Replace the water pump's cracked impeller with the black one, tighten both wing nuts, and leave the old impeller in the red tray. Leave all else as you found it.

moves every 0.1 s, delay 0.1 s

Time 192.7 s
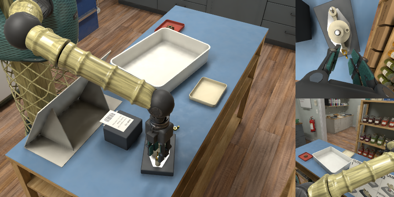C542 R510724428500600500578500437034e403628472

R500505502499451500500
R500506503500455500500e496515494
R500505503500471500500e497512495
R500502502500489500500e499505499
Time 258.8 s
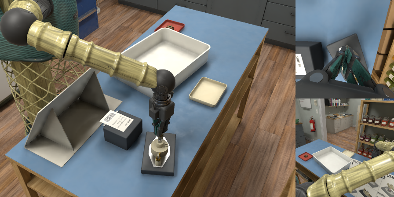C542 R513727458501600500564499423003e401624473

R500500501500553500500e509485510
R500500501501553500500
R500500501501552500500e511484511
R500500501500552501500e512483513
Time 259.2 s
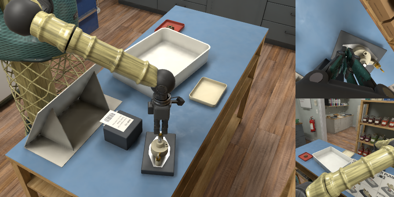C542 R513727458501600500490500400003e405618477

R501500501500553501500
R501500501500553501500e515483516
R501500501500553501500
R501500501500552501500
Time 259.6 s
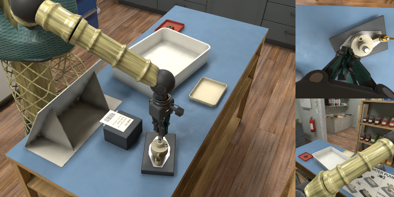C542 R513727458501600500423500436003e410610483

R500500501500537501500e512489513
R500500501500516500500
hold
hold
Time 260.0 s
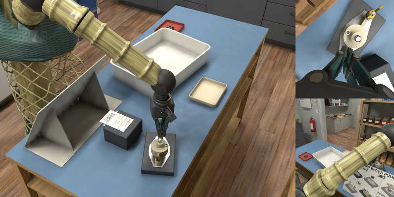C542 R513727458500600499401500484003e415605488

R500500501501499500528
hold
hold
hold
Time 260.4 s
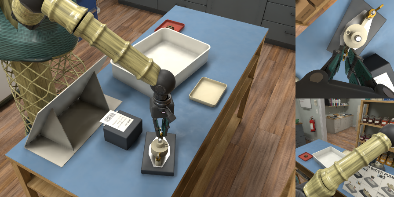C542 R513728458501600500401501484026e414605488

hold
R500497501499491500500
R500495501499477500500
R500493501500462500500
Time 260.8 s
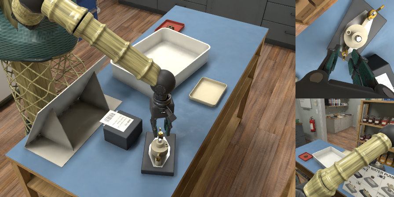C542 R513727458501600500402501479034e414606487

R500493500500451500500e484516483
R500494500500446500500e483519481
R500497500500445500500e485520483
R500498501500444500500
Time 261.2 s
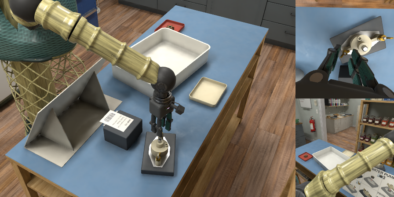C542 R513725458500600500436500423034e408611481

R500499501500445500500e489518487
R500499501500445500500
R500500500500445500500e490519488
R500500501500446499500
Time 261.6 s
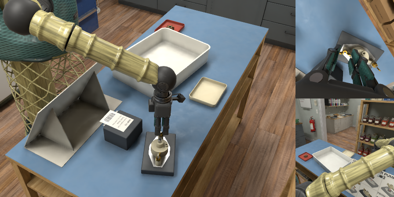C542 R513724458500600500514500401034e403619476

R499499501500447499500
R500499501499448500500e494513493
R500501501499448500500
R500504501500449500500
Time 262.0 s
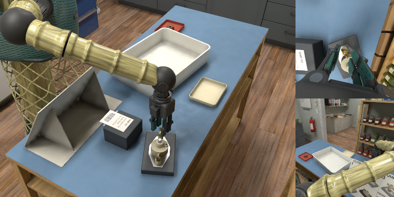C542 R513724458500600500581500441034e400626472

R500506500500451500500
R500508500500458500500e498513495
R500505501500474500500
hold
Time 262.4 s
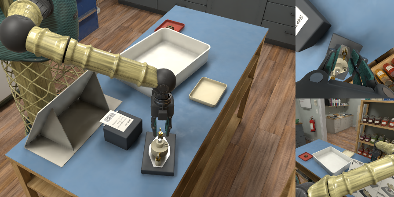C542 R513727458500600500600500508034e399631469

hold
hold
R500499501500500500466
hold
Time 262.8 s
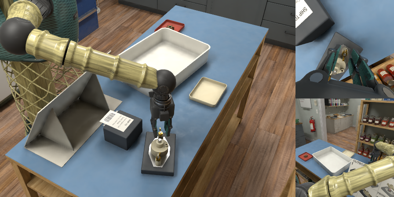C542 R513727458500600500599500516034e399632469

hold
hold
hold
hold
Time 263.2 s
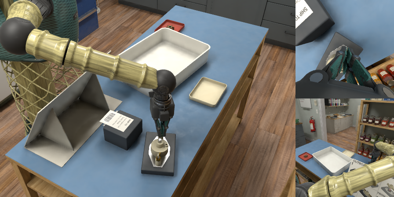C542 R513727458500600500599500516003e399632469

R500500501500512499500
R500500501500533500500
R500500501500547500500e504491504
R500500501500551500500
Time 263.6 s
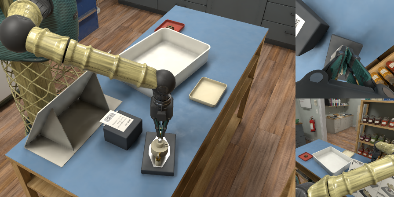C542 R513727458500600500599500485003e399630470

R500500501500552500500e505489506
R501500501500553500500
R501500501500553500500e507487507
R501500501500554500500
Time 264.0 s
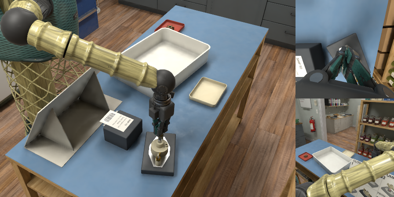C542 R513727458501600500567499426003e401625472

R501500501500554500500e509485509
R501500501500555500500
R501500501500555500500e511484512
R501500501500555500500
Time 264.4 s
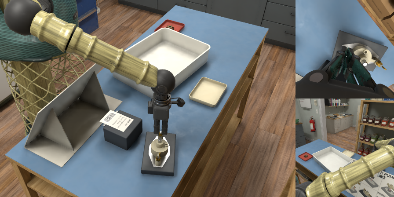C542 R513727458501600500493500400003e404618476

R501500501500555500500
R501500500500555500500e515482516
R501500500500555501500
R501500500501555500500e517482518
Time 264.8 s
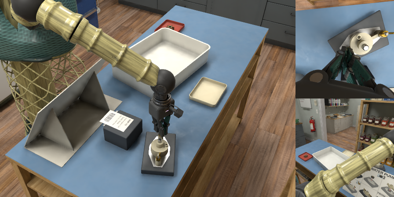C542 R513727458501600500416500446003e410611482

R501500500501553500500
R500500500500546501500e516486518
R500500500500539501500
R500500500500533500500
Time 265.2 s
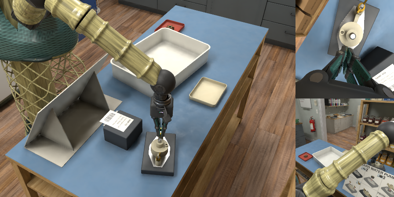C542 R513727458500600500401500515003e417603490

R500500500500525500500
R500500500500514500500
hold
hold
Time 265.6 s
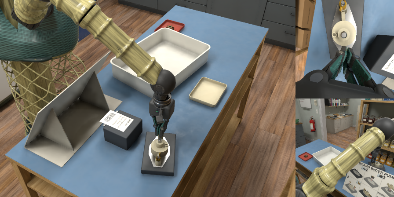C542 R513727458501600500409501542003e421600495

R500500500500502500540
R500500501500502500540
R500500501500501500540
R500499501500500500540
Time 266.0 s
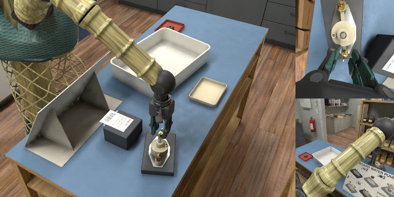C542 R513728458501600500410501543047e421600495

R500499501500500500529
hold
hold
hold
R500495501
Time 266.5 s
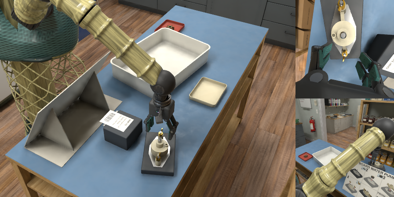C542 R513728458501600500410501544080e421600495

R500485501e494495500
R499472501e489489502
R497457502e484481506
R493449505e479475509
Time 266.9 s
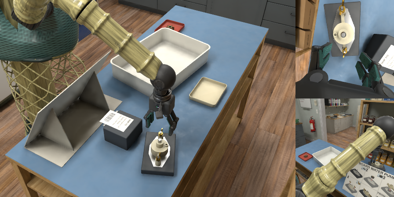C542 R513720458501600500410501543080e419597496

R483449511e472471511
R476457515e469472511
R477470514e473478509
R482482511e482485506
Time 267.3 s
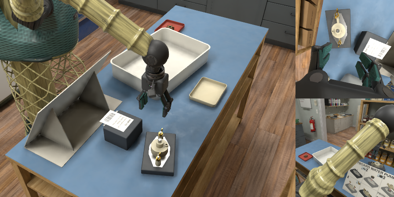C542 R505700463501600500410501544080e407586500

R491493506
hold
hold
hold
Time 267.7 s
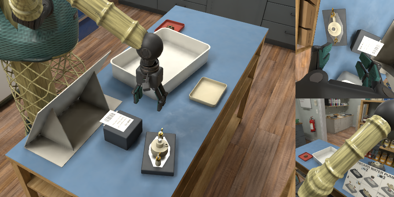C542 R502697465501600500410501544080e402581502

hold
hold
hold
hold
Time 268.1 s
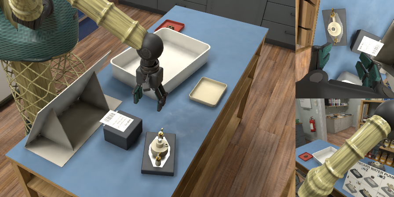C542 R502697465501600500410501544080e402582502

hold
hold
hold
hold
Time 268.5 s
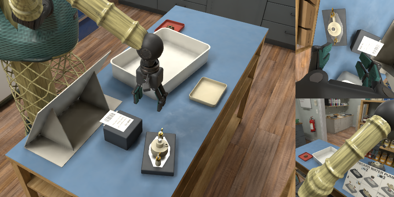C542 R502697465501600500410501544080e402582502

done
